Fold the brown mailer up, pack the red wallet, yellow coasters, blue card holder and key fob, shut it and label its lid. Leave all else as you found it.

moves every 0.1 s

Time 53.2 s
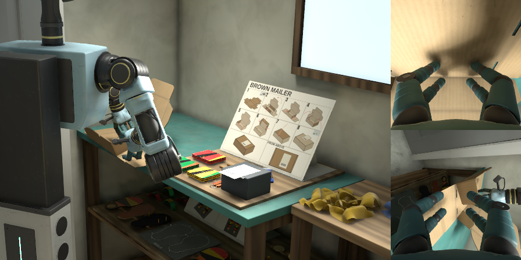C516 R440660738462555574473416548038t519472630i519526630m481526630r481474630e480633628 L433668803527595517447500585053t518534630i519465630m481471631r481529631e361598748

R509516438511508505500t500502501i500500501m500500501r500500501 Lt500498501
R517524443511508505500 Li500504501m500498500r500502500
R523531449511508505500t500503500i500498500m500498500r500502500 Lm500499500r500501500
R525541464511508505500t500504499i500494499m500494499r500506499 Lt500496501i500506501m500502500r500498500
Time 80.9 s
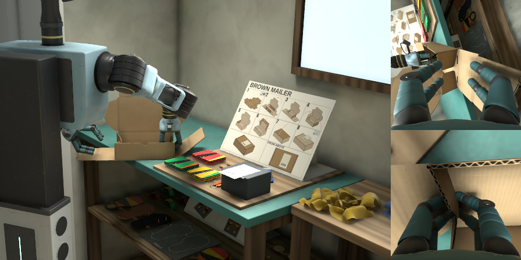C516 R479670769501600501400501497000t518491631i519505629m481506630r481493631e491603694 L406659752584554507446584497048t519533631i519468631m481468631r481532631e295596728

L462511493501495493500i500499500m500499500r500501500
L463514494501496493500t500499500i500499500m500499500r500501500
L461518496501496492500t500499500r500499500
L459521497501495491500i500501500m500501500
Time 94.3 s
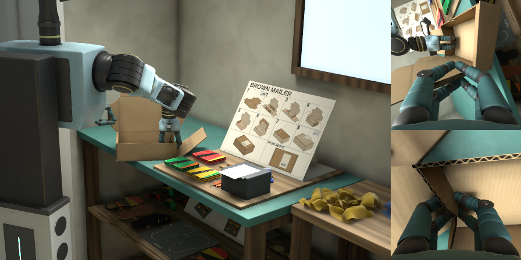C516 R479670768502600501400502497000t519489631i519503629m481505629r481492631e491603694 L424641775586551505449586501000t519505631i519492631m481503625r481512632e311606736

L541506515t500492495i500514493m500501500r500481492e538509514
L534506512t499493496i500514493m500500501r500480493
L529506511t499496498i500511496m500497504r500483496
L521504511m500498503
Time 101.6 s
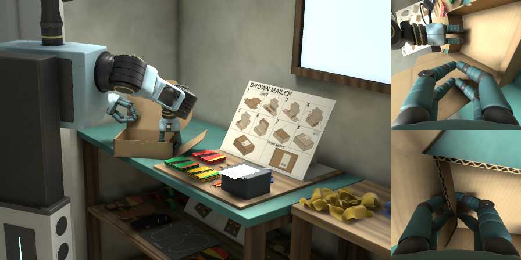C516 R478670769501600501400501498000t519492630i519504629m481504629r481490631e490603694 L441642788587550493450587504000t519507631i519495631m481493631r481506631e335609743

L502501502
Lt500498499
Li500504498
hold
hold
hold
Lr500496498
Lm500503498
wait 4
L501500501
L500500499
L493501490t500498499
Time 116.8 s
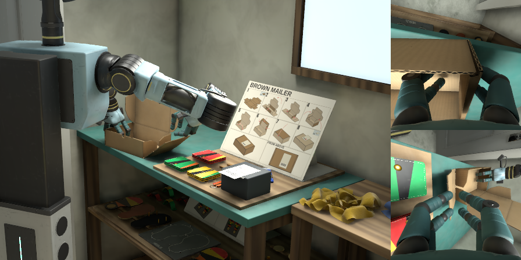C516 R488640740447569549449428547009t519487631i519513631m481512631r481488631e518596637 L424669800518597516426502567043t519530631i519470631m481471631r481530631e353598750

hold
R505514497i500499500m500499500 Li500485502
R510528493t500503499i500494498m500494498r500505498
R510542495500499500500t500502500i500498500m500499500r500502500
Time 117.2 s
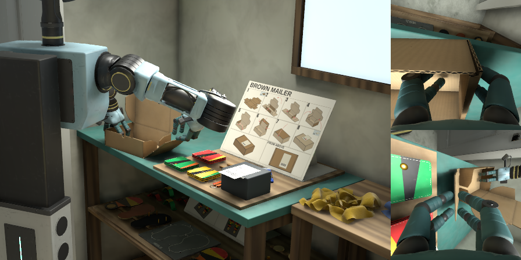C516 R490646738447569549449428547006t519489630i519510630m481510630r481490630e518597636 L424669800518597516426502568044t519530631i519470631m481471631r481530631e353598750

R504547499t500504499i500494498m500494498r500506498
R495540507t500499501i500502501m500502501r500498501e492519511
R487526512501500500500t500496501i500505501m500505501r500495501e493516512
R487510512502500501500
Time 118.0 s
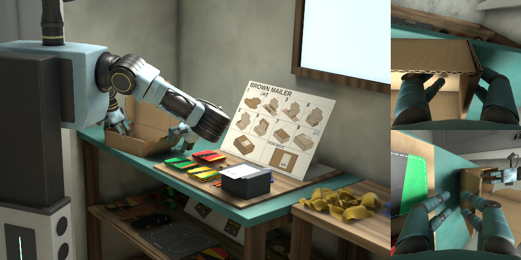C516 R484654745443564551452423543019t519482631i519517631m481518631r481482631e514606641 L424669800518597516426502568044t519530631i519470631m481471631r481530631e353597750

R479481522504500504500t500495500i500506500m500506500r500495500
R477485523504500504500r500496500
R476488525504500505500t500495500i500505500m500505500r500495500
R475494525504500504500t500496500i500504500m500504500r500496500
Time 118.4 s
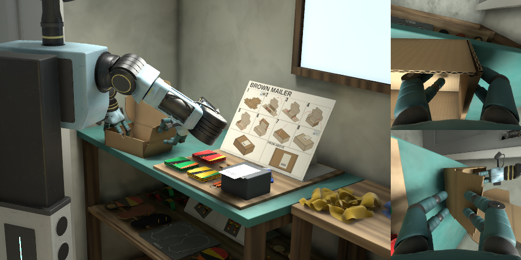C516 R476649753440559554456419539030t519477631i519523631m481523631r481477631e512609647 L424669800518597516426502567044t519530631i519470631m481471631r481530631e353597750

R476498525503500503500t500496500i500505500m500506500r500495500
R480500522499500498500t500497500m500506500
R485500519494500493500t500497500i500504500m500506500r500496500
R489500516489499488500m500505500
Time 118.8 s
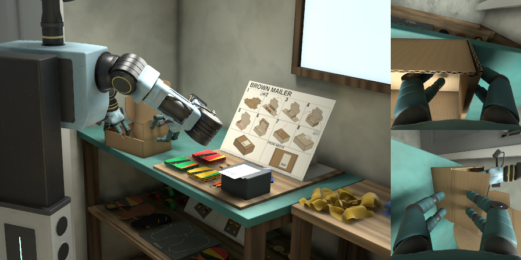C516 R469649760441560553455420540038t519473631i519527631m481527631r481473631e509613655 L424669800518597516426502567044t519530631i519470631m481471631r481530631e353597750

R492501514486499485500t500497500i500503500m500506500r500497500
R494503515485499483500m500506500
R496506517485499482500t500498500i500502500m500506500r500498500
R496512519485499482500
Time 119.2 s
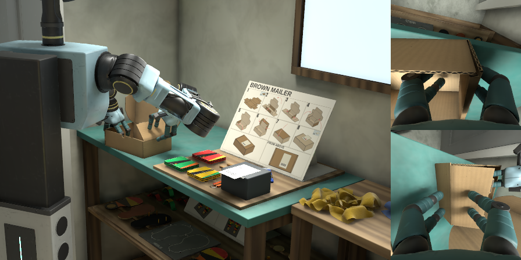C516 R467650765455580539439441552044t519470631i519530631m481532630r481470631e507610668 L424669800518597516426502567044t519530631i519470631m481471631r481530631e353597750

R495517520485498483500t500501500i500500499m500503501r500500499
R496521517486498483500t500501500r500501500
R497523513486497483500t500502500i500498500m500497500r500502500
R498523509486498482500m500495500
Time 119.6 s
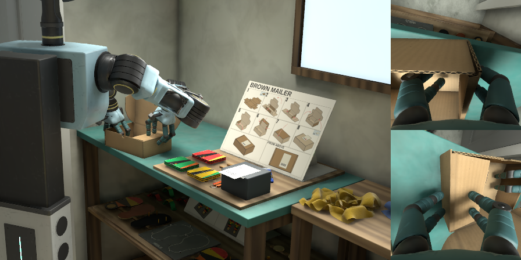C516 R466658771471593522427464558042t519471631i519529631m481533631r481471631e500607682 L424669800518597516426502567044t519530631i519469631m481471631r481530631e353597750

R498522505486498481500t500504500i500496501m500495500r500504500
R498519502487499482500t500503500i500501500m500495500r500503500
R499518499489499485500t500505500i500501500m500495500r500505500
R500515498492500489500m500495500r500499500
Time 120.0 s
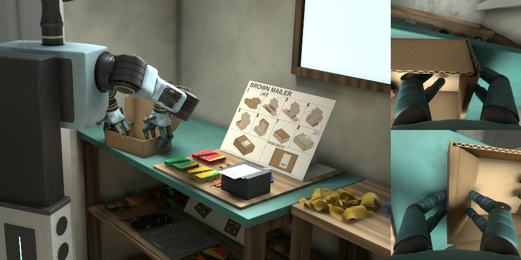C516 R466664771490599508422488561039t519476631i519531631m481528631r481475631e492604693 L424669800518597516426502567045t519530631i519469631m481471631r481530631e353597750

R501512497495500493500t500503499i500494499m500495499r500504499 L500512498
R502508496498500497500t500504498i500490498m500492498r500508498
R503505496501500501500t500505499i500489499m500491498r500510498 Li500487501
R504502496504500506500i500491499
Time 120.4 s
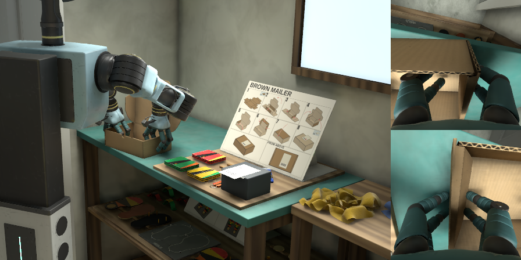C516 R466667770493600506421491561028t519481630i519524630m481522630r481480630e490605694 L424669800518597516426503567045t519530631i519469631m481471631r481530631e353597750

R505500496508500510500t500504500i500491499m500492499r500507499 Li500488502
R505498495511500514500t500505499i500490498m500491498r500508498
R505498495512500515500t500505498i500489497m500490497r500509497
R505498496510500513500t500505499i500488497m500490497r500510497
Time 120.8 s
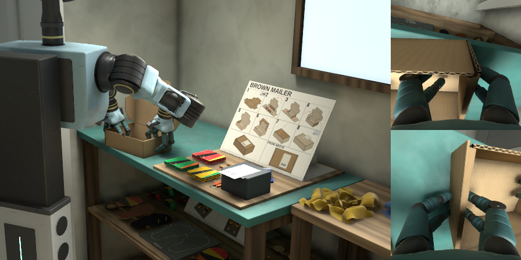C516 R467666769478596518424472559020t519486629i519522630m481519630r481483629e496608686 L424669800518597516426503567045t519530631i519469630m481471631r481530631e353598750

R505499497t500504499i500487496m500489496r500511497 Li500489503
R503499498499500500500t500504499i500485495m500487495r500512496
R501500500494500492500t500504498i500483494m500485494r500512495 Li500490503
R500501501492500489500t500505498i500482494m500484494r500513495 Li500491503
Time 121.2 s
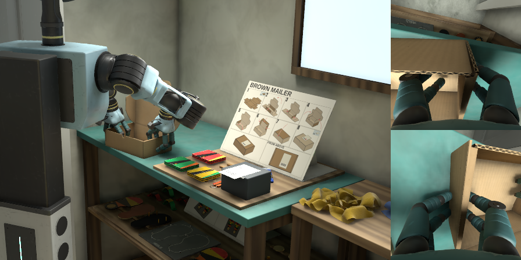C516 R467666768479596517424473560019t519487629i519521630m481519630r481484630e497608684 L424669800518597516426503567046t519530631i519467631m481471631r481530631e353598750

R500503501492499489500i500482493m500484494r500515494 Li500492503
R501505500493499492500t500506497i500481493m500483493r500516493
R501507500495500494500t500507497i500481493m500483493r500518492 Li500493503
R502508499496500495500t500508496i500480492m500482493r500520491
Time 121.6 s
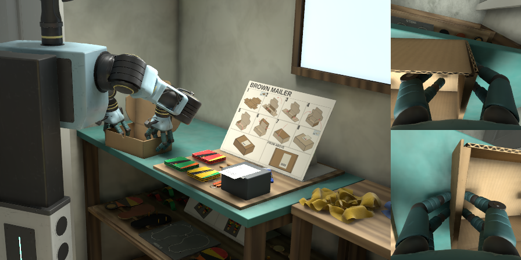C516 R467666769488599510422484561018t519486629i519520629m481517629r481483630e494606689 L424669800518597516426503567046t519530631i519468632m481471631r481530631e353597750

R502510499496500495500t500509496i500479492m500482493r500521490 Li500494502
R502511499495500494500t500510496m500481493r500522490 Li500494502
R502512499495500494500t500511495i500477491m500479491r500523489 Li500494502
R502514499495499494500t500512495i500476491m500478491r500524489 Li500495502
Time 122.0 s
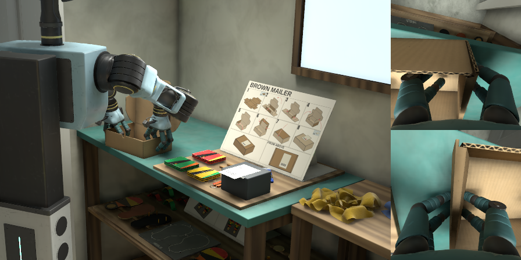C516 R467666769493600506422491562017t519486629i519519629m481516628r481483630e491605692 L424669800518597516426503567046t519530631i519468632m481471631r481530631e353598750

R502515499495499495500t500513494i500475490m500477490r500525487
Rt500514494i500475490m500477490r500527487
R503515498497500497500t500515493i500474489m500476489r500528485 Li500496502
Rt500516493i500473489m500475489r500529485
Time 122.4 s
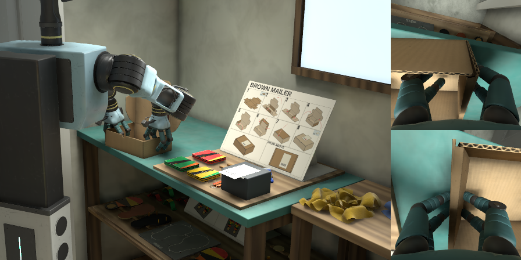C516 R467667769496600504422494562017t519486629i519518628m481515628r481482630e489605694 L424669800518597516426503567045t519530631i519468632m481471631r481530631e353598750

Ri500472488m500475488r500530484
Li500497501
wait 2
R503511497500500500500t500519490i500468484m500471484r500534479
R503507497502501503500t500520490m500470484r500535479e508501493 Li500498502
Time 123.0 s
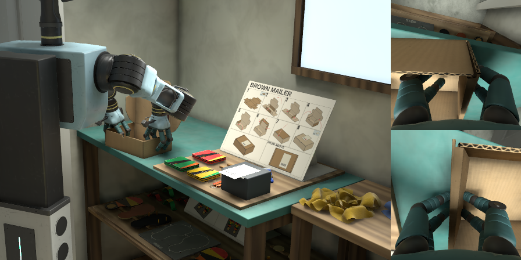C516 R467666769495600505422493562016t519486629i519518628m481515628r481483630e490605694 L424669800518597516426503567045t519530631i519468631m481471631r481530631e353598749

R502503496504501505500i500467483
R502499495505502507500m500470483
R501498495508501510500 Li500499502
R500495497510500513500i500479489m500480489
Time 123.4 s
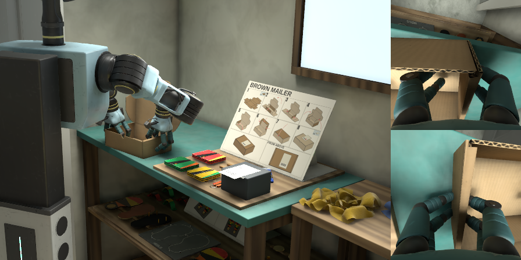C516 R467667768486598512424481562003t519491627i519510627m481508626r481488628e495606689 L425669799518597515426503568044t519530631i519470630m481471631r481530631e353598750

R501495497511500514500 Li500498503
R502495498511500514500i500476486m500478487r500529482
R502495499510500511500t500513493i500475484m500477485r500528482
R502495499507500508500i500473483m500475484
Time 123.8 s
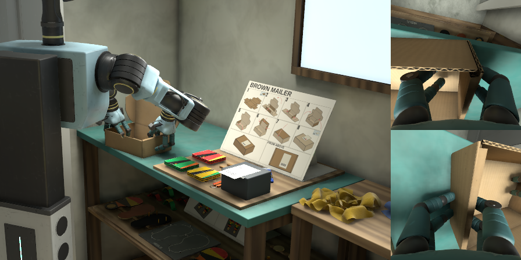C516 R468666767472593524428463559004t519492626i519512628m481510628r481489628e500609680 L424669799518597515426503568044t519530631i519470631m481471631r481530631e353597750

Rr500527483
R501496500502499503500m500474483
Rt500512494i500472482 Li500499503
R501497500m500474482
Rr500526484
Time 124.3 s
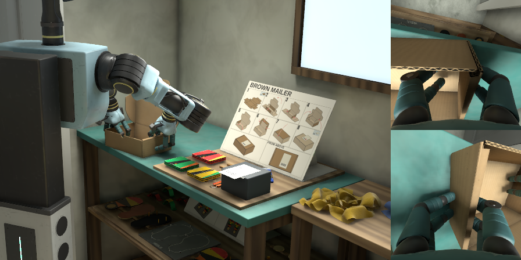C516 R468666767470592526429460559004t519492626i519513629m481510628r481489628e501609679 L424669799518597515426503568044t519530631i519469631m481471631r481530631e353597750

Rt500511494i500472481
Li500500503
hold
R501497500498499498500m500473482
R500498500495499494500t499511495i500471481
R500499501491499489500r500526485
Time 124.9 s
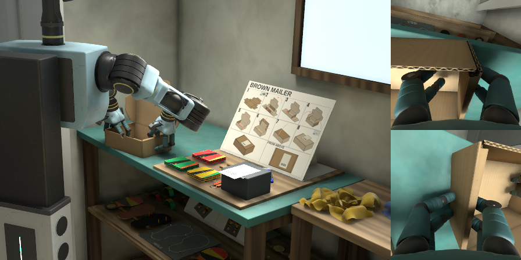C516 R468666767474594522427466560004t519492626i519513628m481510628r481489628e500609680 L424669799518597515426503568044t519530631i519469632m481471631r481530631e353597750

R499500501489500487500
R500500502488500486500
R500501502490500487500r500527484 Li500501502
R500504501492499490500t500512494i500473482m500475483
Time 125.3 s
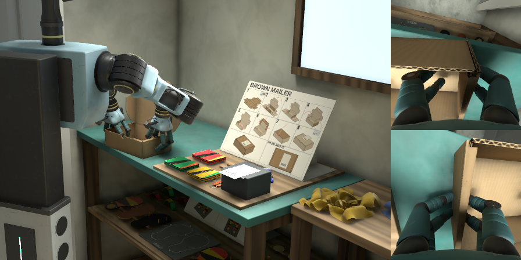C516 R467667767490599509424486563003t518491627i519511627m481508627r481489629e495606688 L424669799518597515426503568045t519530631i519469632m481471631r481530631e353597750

R500506501494499492500
R501507501495500494500i500474483m500477484
R501508500496500495500 Li500501501
Li500501501
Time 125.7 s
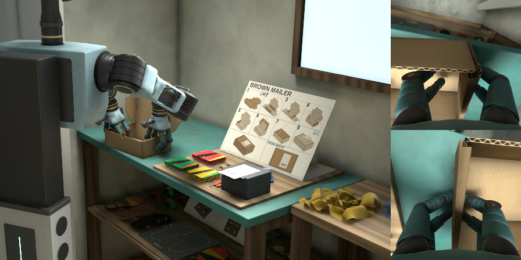C516 R467667767497600503423495564003t519491627i519510627m481508626r481488629e491605693 L424669799518597516426503567044t519530631i519469632m481471631r481530631e353597749

R502508500
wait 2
R502509500 Li500502501
R502510500
R502512500t500514492i500476486m500478487r500529481
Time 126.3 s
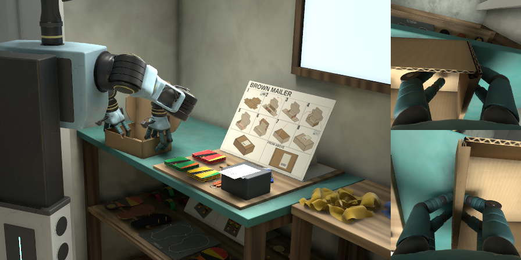C516 R467667767497600503423496564003t519491627i519510626m481508626r481488629e490605693 L424669799518597516426503567044t519530631i519469631m481471631r481530631e353598749

R502513500 Li500502502
R502511500
R501509500
R501505500 Li500502502
